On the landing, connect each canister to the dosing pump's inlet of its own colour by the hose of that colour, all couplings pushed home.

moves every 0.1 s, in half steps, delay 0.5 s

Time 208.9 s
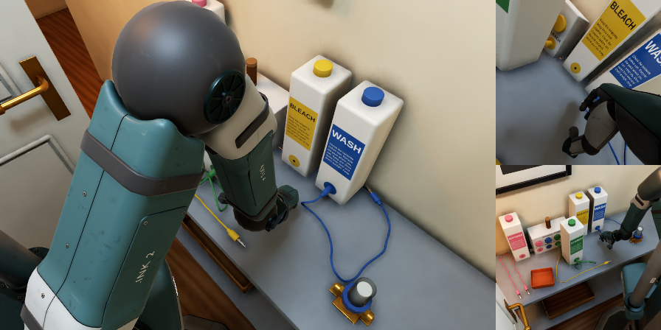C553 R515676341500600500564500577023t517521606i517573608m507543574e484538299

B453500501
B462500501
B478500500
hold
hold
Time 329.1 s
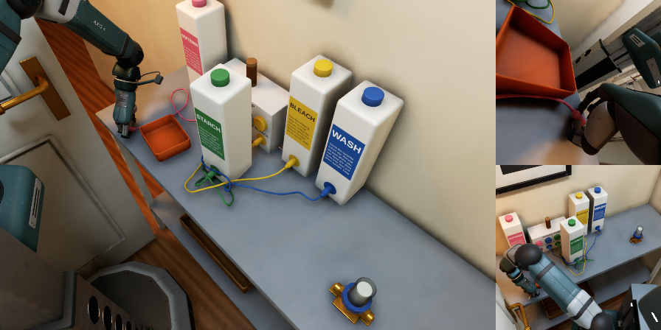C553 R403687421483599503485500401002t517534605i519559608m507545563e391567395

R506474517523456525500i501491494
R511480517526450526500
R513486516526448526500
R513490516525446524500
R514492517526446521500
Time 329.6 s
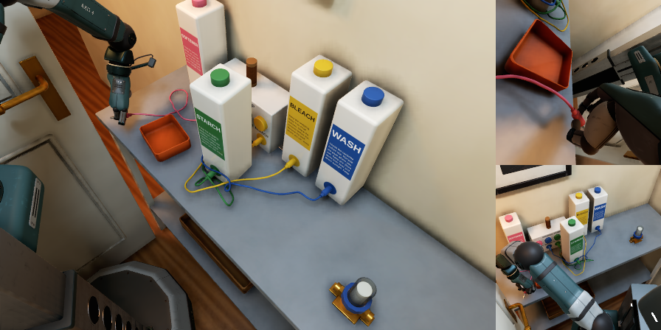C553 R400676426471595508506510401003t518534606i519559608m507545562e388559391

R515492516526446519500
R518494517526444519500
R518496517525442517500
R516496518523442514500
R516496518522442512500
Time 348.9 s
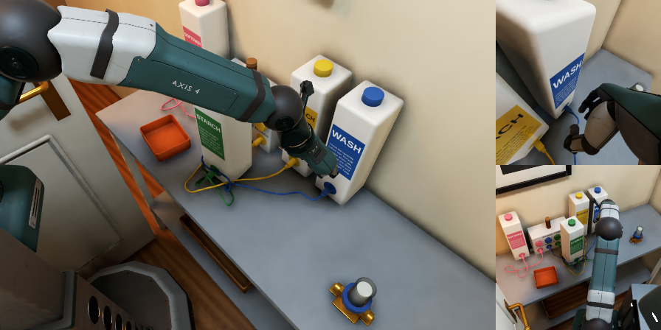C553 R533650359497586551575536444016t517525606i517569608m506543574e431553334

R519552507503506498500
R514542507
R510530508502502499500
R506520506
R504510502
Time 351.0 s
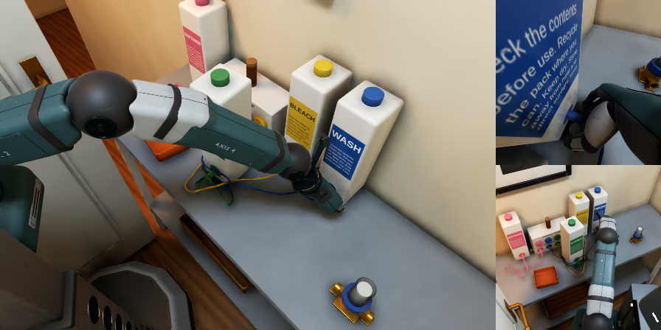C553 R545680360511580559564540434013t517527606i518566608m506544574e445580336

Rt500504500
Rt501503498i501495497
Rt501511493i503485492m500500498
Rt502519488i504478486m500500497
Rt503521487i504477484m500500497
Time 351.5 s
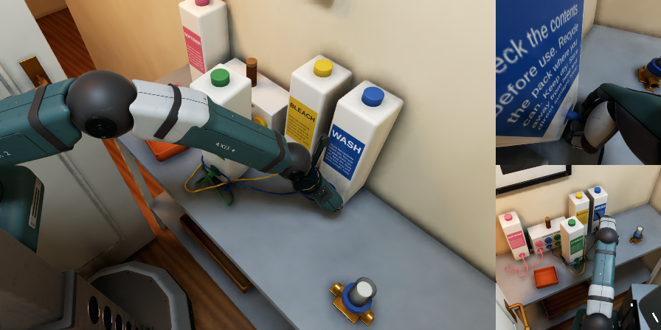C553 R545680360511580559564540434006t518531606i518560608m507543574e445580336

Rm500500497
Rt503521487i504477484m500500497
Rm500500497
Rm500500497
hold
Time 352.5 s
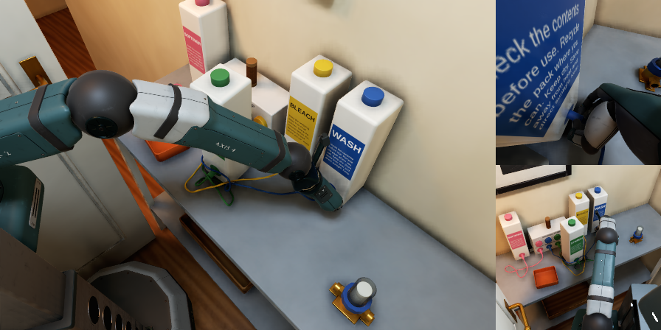C553 R545680360511580559564540434001t517535606i518559608m507544567e445580336

R488492489
R486492485501502497500
R482492483
R481492481
R479492478
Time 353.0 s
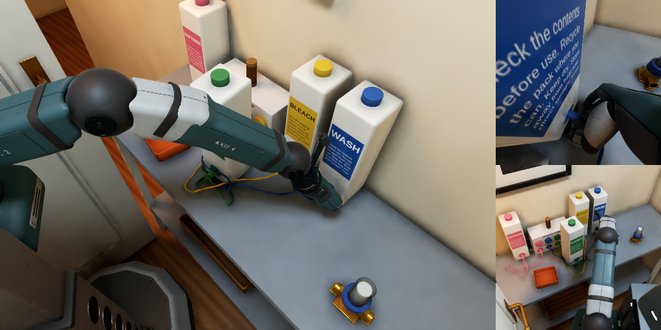C553 R544680360510580559563540434001t518535606i518559609m507544564e444579336

R477492475499500498500
R474492474
R470492472499502498500
R469492470
R467492467498502497500
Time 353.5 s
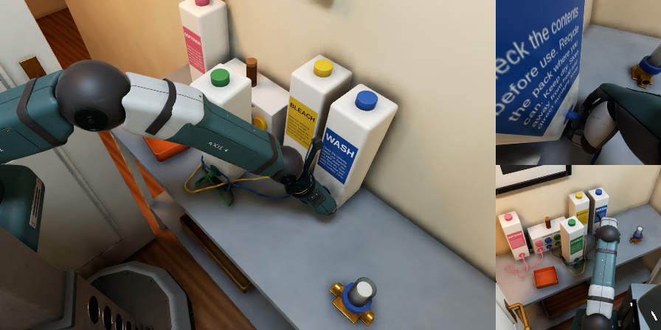C553 R540680357511580558563539433002t518535606i518559609m507545563e443575334

R466492465
R463492464
R463492464498502497500
R463492464
R464492463498500497500i506477482
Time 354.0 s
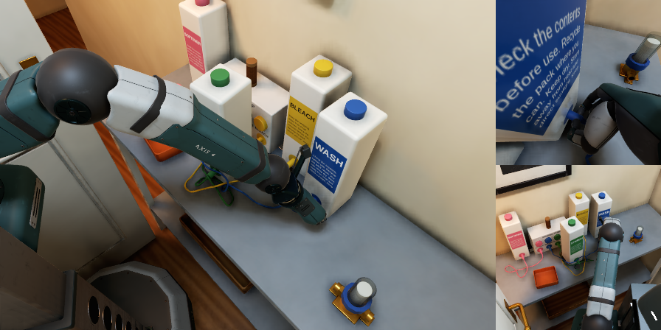C553 R533680351512581557563538432002t518535606i518559609m507545563e441569332

R468492468498500497500
R473492472
R479492478499502498500
R485494484
R491496489499500498500
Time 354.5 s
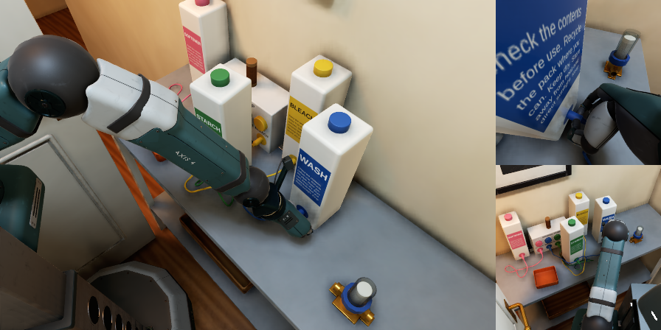C553 R524680342515582556563536431002t518535606i518559609m507545563e438562328

R496500493
hold
R498500497
hold
hold
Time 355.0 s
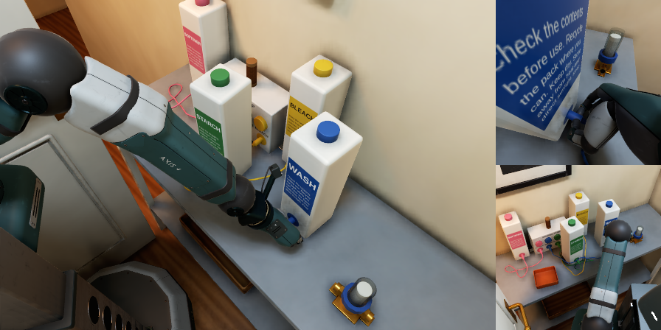C553 R519680337516582555563534430002t518535606i518559609m507545563e436559326

R499500498t501512494i503487492
R500500500t500501500i500499500
Rt500498500i500502500
Rt500495502i499504500
Rt499490499i499511498m500499503
Rt499489499i499511498m500500506
Rt499495499i499506499m500498507
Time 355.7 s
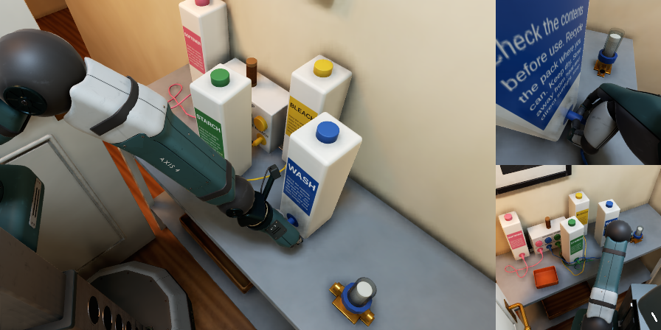C553 R519680337516582554563534430002t518534606i518558609m507545563e436559325

Rt499500500i500501500m500500506
R501498502t500503500m500500505
Rt500502500i500499500m500501504
hold
hold
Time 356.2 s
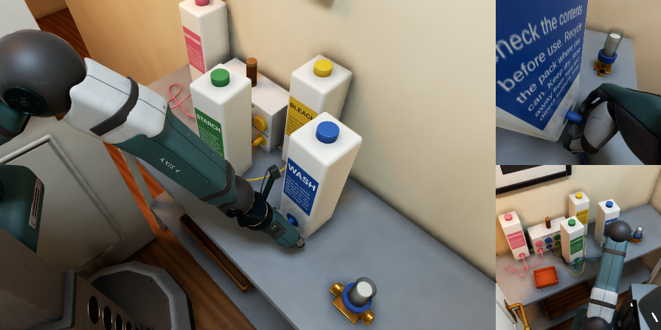C553 R519680337516582554563534430018t517523606i517570608m507544567e436559325

R492484495
R486466490499500498500t499494500i499506500
R478446488496496498500t499492500i499508500
R470430491493490497500
R458410498488482496500
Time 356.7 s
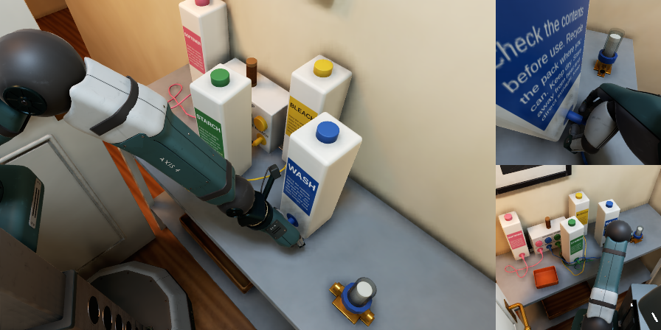C553 R519680337516582554563534430016t517525606i517569608m507544574e436559325

R448396508484472494500
R441384519478462492500
R439382530473454491500
R442380542470448491500
R448382552470446491500
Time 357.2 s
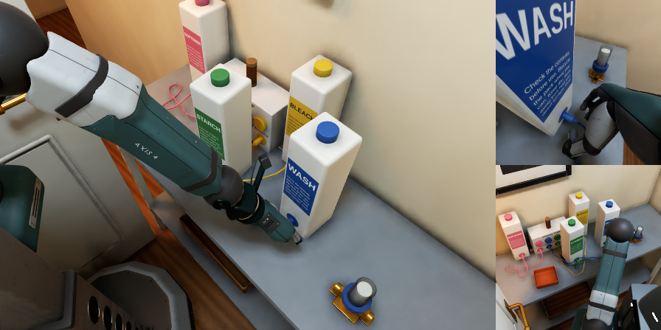C553 R515670335516583553566531431026t516518606i516576608m507544574e430550324

R458386560470444491500
R468390568470442491500
R483396577470442491500
R493402585470440491500
R499414591470442491500
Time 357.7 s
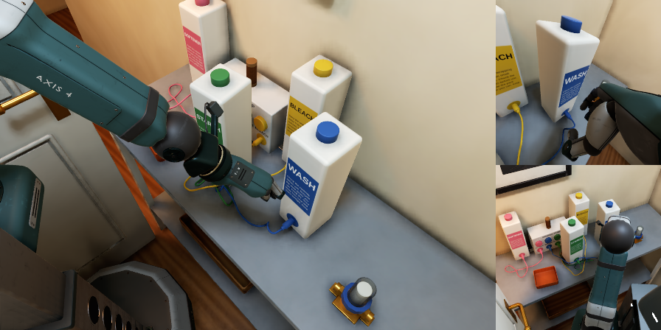C553 R498638341506593536590510459028t516517606i516577608m507544574e405529326

R505426597472442490500
R508440604472442487500
R509456611474444486500
R511472617476444485500
R511488621475444483500
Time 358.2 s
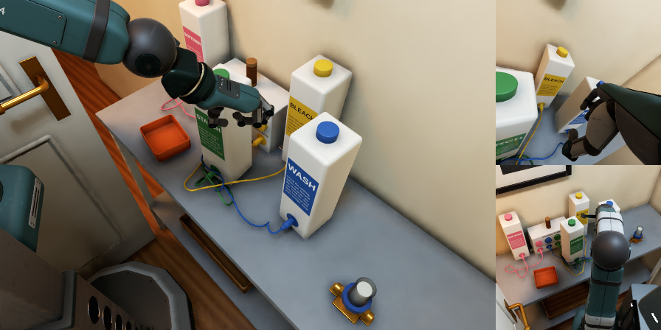C553 R493611357502599511600497509028t516517606i516577608m507544574e386522328

R511502624475444480500
R508514623476444477500
R503528615479448475500
R497540602481452474500
R491550586484456472500
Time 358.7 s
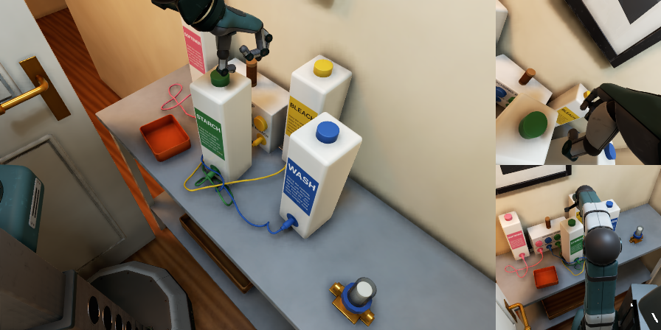C553 R496598383515598490581494558028t516517606i516577608m507544574e388523334

R486560571487462473500
R487564558489468476500
R491562549491474479500
R496556538493482485500
R498546527495488489500
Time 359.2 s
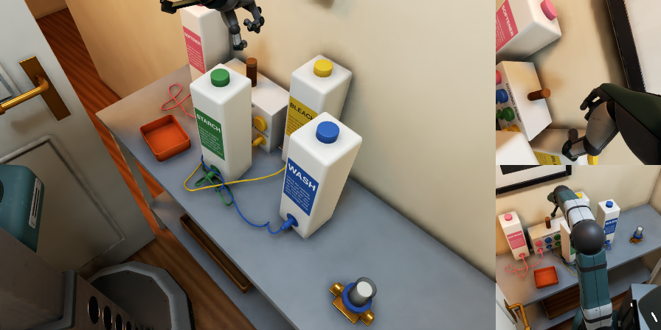C553 R499604412542589483544497590028t516517606i516577608m507544574e397528345

R500536519498492494500
R500526512
R502514506
R501504502500500500500
hold
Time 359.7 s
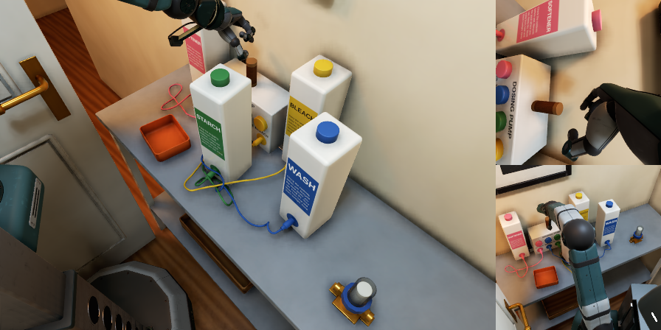C553 R498619425561578487521500598028t516517606i516577608m507544574e401533353

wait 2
R503508505
R508516509
R510526512
R510530512
R505532508
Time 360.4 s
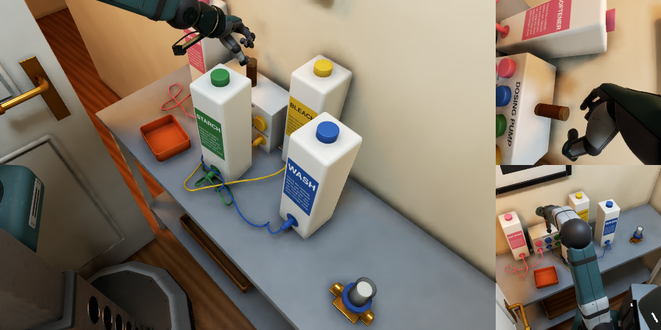C553 R498623427563577488518500598028t516517606i516577608m507544574e404536356

R502526503
R500522500
R500514500
hold
hold
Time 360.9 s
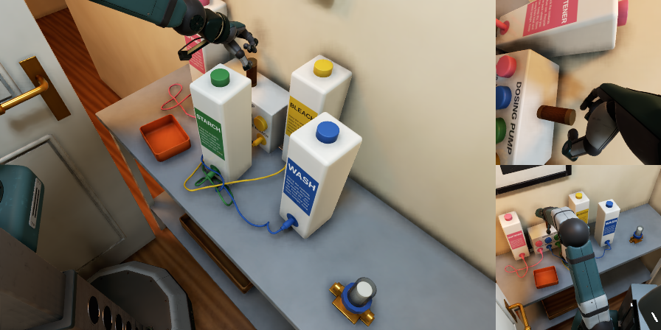C553 R500629429563577488518500598028t516517606i516577608m507544574e407539358

Rt501505500i501495500
hold
Ri501495500
Ri500495500
Rt500501500i500495500
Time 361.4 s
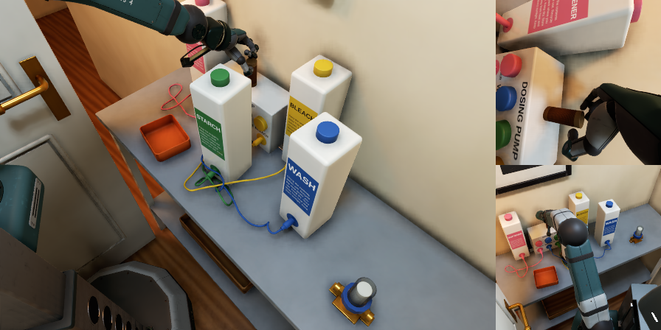C553 R501633429563577488518500598028t516517606i516577608m507544574e408541360

Rt500501500i501495500
Rt499496500i501495500
Rt499496500i500495500
Ri500495500
Ri501495500
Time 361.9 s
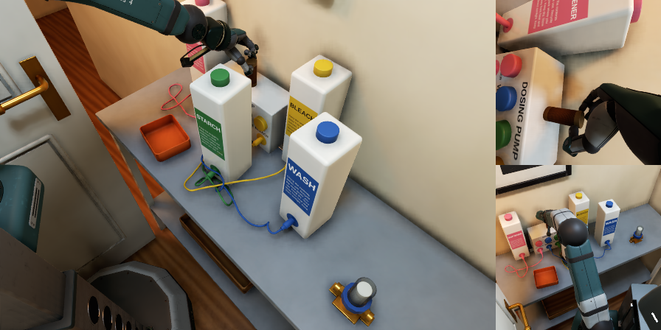C553 R501633429563577488518500598019t517522606i517570608m507544574e408541360

Ri501495500
Ri501495500
Rt500502499i500499499
R500502500t500505499i500498498m500500498
Rm500500497
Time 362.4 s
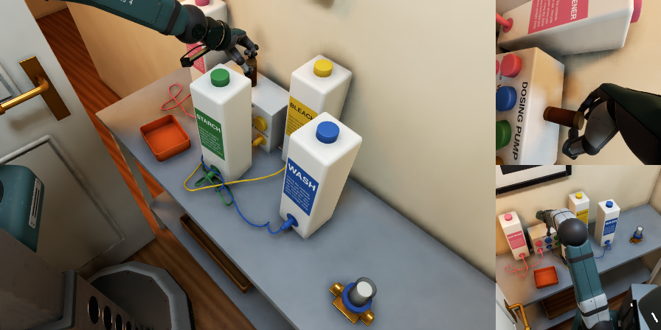C553 R501633429563577488518500598019t516519606i518563608m507544574e408541360

Rt501505499i501496498m500500497
Ri501495498m500500497
Rm500500497
Rm500500497
R500498500
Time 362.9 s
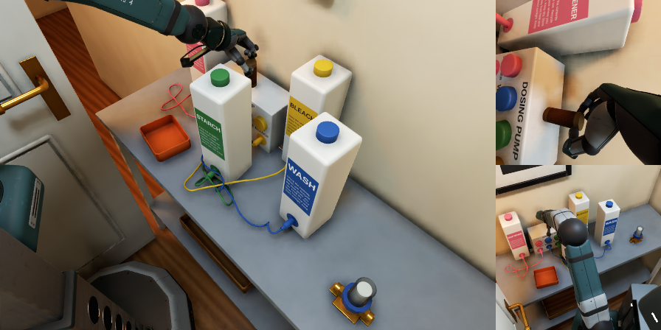C553 R501633429563577488518500598017t516520606i518560608m507544574e408541360

R500492500t500501499m500500497
R497486499
R493476497
R488472493m500500497
R476476485
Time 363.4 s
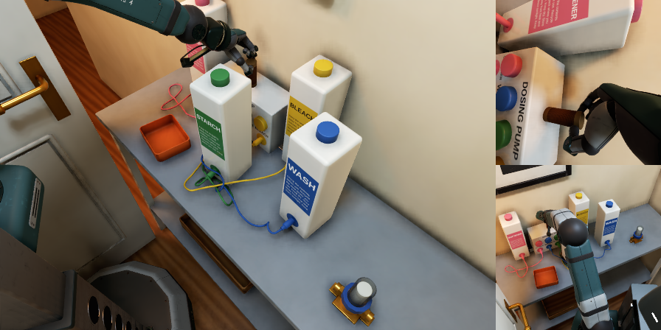C553 R501633429563577488518500598015t517523606i518561608m507544568e408541360

R463484476500498500500
R451492468
R442498461
R434502457500498500500
R430508455
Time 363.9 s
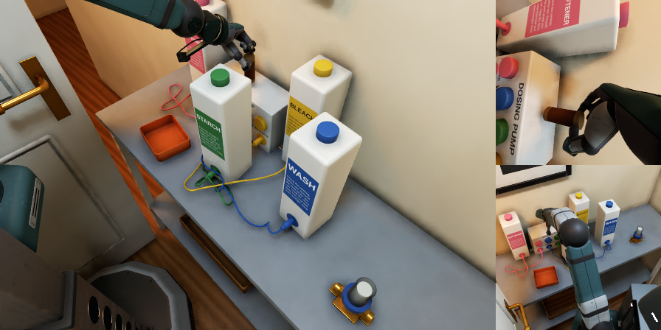C553 R499628428563577489518500598015t517522606i518561608m507544565e406539358

R432522453
R436538456498498501500
R447554463
R457566470
R470572479
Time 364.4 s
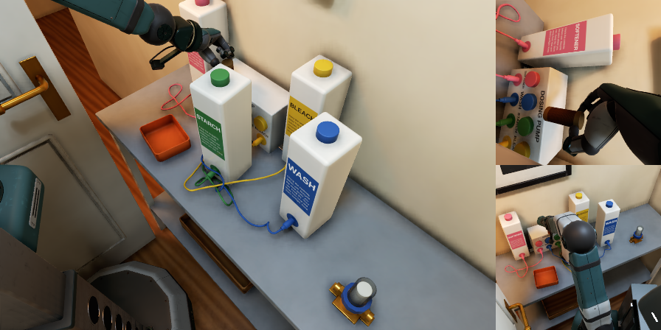C553 R484627419564576490516499599015t517522606i518561608m507544563e397531351

R481568486
R490562492
R496554498500500500500
R497546499
R498538501
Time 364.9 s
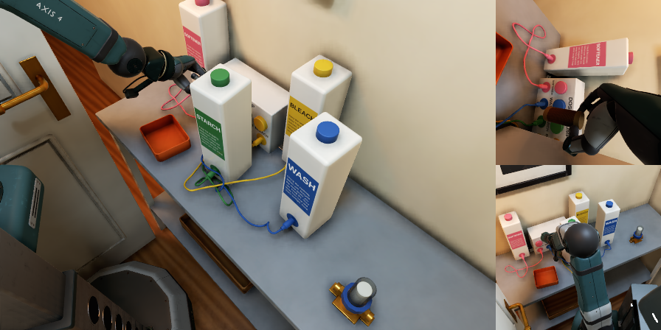C553 R469640409564577491515500599015t517522606i518561608m507544563e393528349

R498528501
R500520500
R500510500
hold
Rt499502500i501494497m500501499
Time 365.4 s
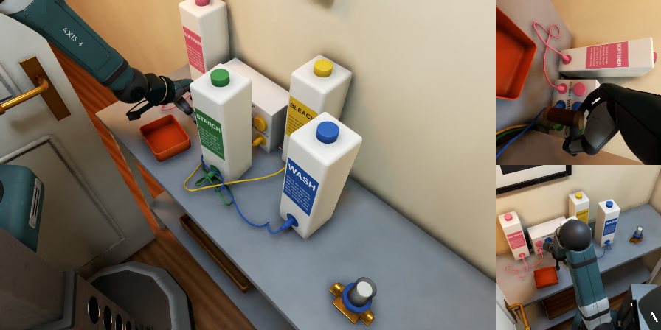C553 R468654408563577491515500599015t517522606i518561608m507544563e400534355

hold
hold
R502508499
R502520499
R503530498
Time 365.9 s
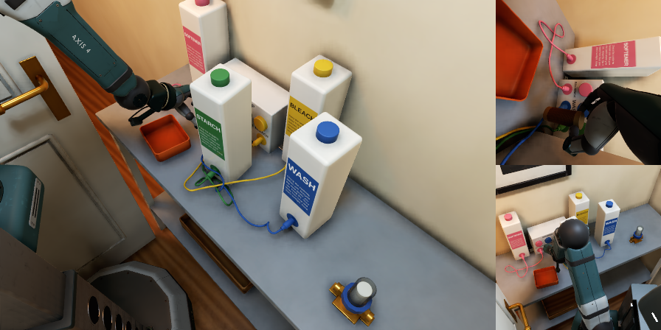C553 R467658408563577491515500599015t517522606i518561608m507544563e403537358

R503536498
R503536498
R501534497
R499530498
R500526500500500500500
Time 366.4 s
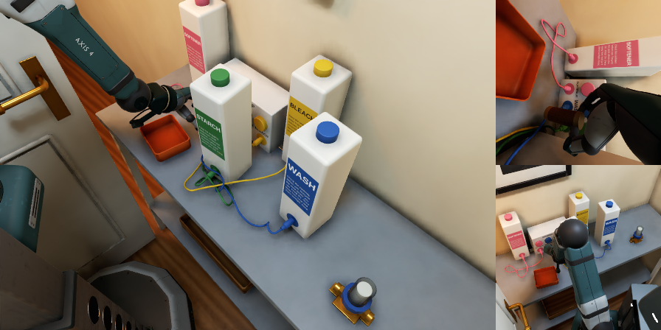C553 R468661408563577490515500599016t517522607i518561608m507545562e404538359

R500520500
R500516500
R500512500
R500508500
R500504500
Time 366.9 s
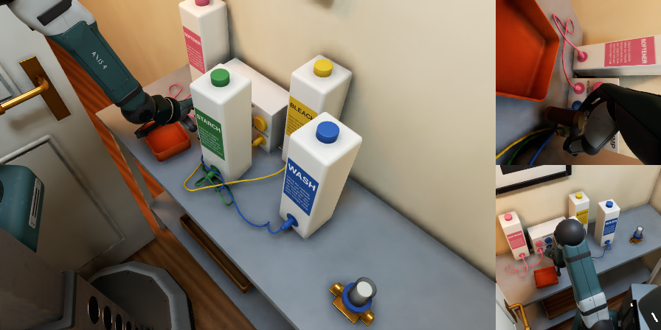C553 R468670407563577490515500599016t517522607i518561608m507545562e410544363

hold
hold
Rt500501499i501497499
R500498500t501500500i500499500
R500492500t500498500i500502500
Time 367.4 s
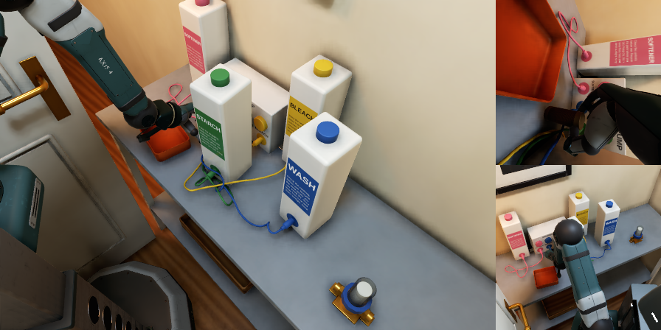C553 R468673407564577490515500599015t516523607i518561608m507545562e412547365

R500484500t499495500i499504499
R500472500t497490503i498515499m500499503
R499460498t500498500i499507499m500499505
R494452499t500493505i498514503m500498507
R490444495t501492511i499511509m500499507
R479436490t500493508i499510509m500500506
R469430485500498500500t498496504i499507506
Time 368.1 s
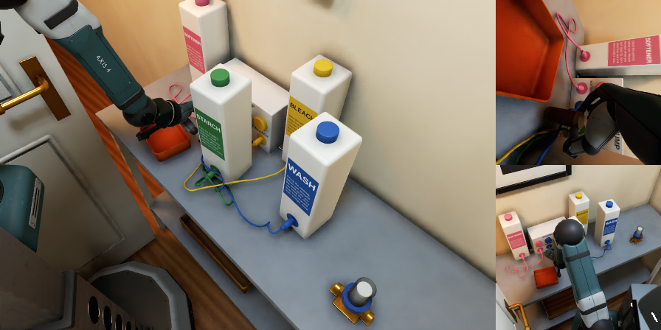C553 R468671407564577490515500599020t516519607i518564608m507545563e411546364

R458426479m499501503
R453424478500496500500t500499500i500501501
R453430478500496500500t501500500i500500501m500500501
R459442481
R469456485498498501500
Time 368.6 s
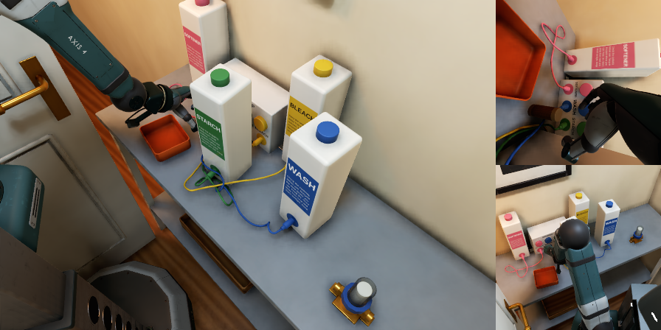C553 R465656406564577491515500599040t516508617i516583616m507543572e403536357

R479468490498498501500
R490484495
R496496498
hold
hold
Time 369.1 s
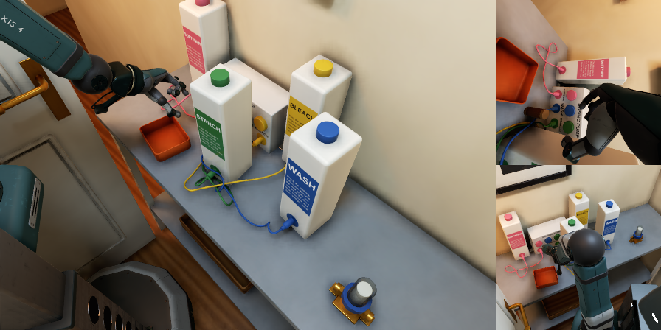C553 R453639400564577493512499599041t515508617i515585618m506544574e385524343

hold
hold
hold
hold
hold
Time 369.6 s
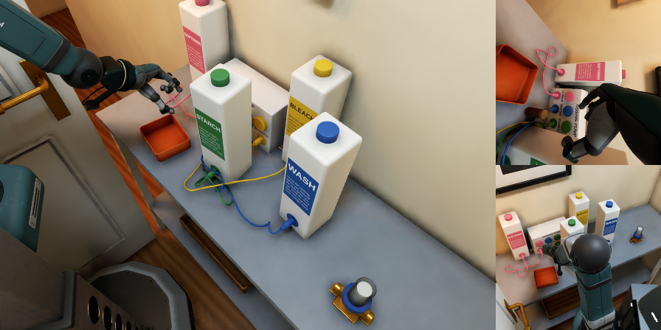C553 R451636399564577493511500599041t515508617i515585618m506544574e380521339

hold
hold
hold
hold
hold
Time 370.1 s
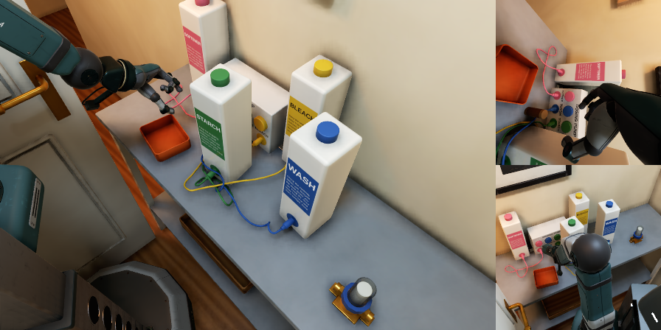C553 R451636399564577493511500599041t515508617i515585618m506544574e380522339

hold
hold
hold
hold
hold
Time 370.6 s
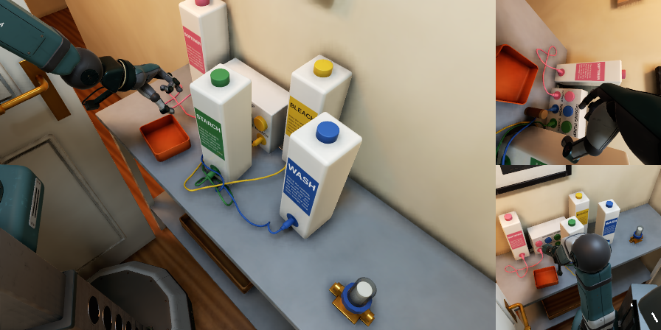C553 R451636399564577493511500599041t515508617i515585618m506544574e380522339

done
